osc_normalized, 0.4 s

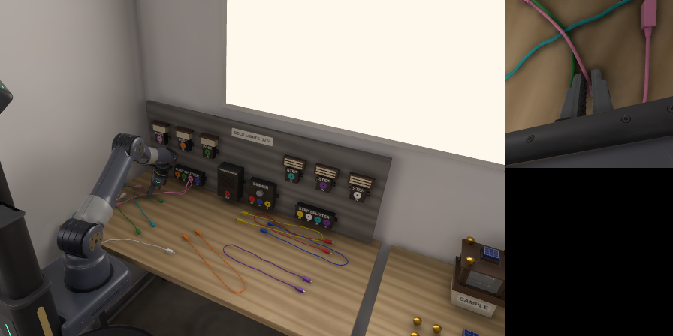R 585 184 15, -29 37 -88, 78 62 0, 10. Base. Camera -563 -925 1037, 78 38 -49, 46 -89 4

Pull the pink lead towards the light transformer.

[0.000, 0.000, 0.000, 0.000, 0.000, 0.000, 1.00, 0.000, 0.000, 0.000]
